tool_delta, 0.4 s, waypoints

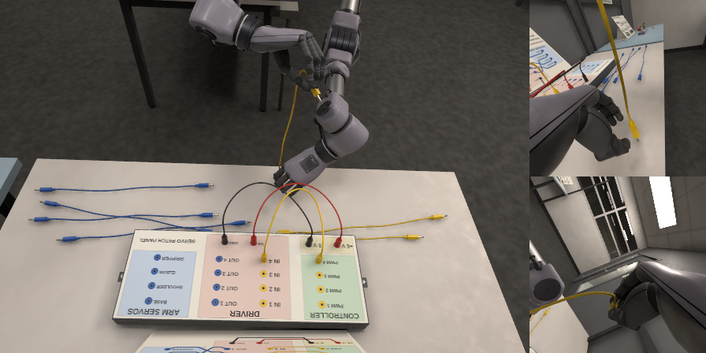R 110 442 573, 52 68 -51, 84 -52 16, 4, tips 15 35 124, 21 55 126, 5 53 125, -11 48 122, -29 50 109. L 93 793 610, -24 94 26, 79 3 62, 31, tips 15 -24 124, 23 -70 125, 5 -70 125, -13 -70 122, -33 -71 109. Base. Camera 839, 3 79 61, 100 -4 0

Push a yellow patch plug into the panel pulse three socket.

R500500500500500500496t504516495i499485493m500498499r500500500l500501500 L516503509500500500501t500500500i500500500m500500500r500500500l500500500 B500500500
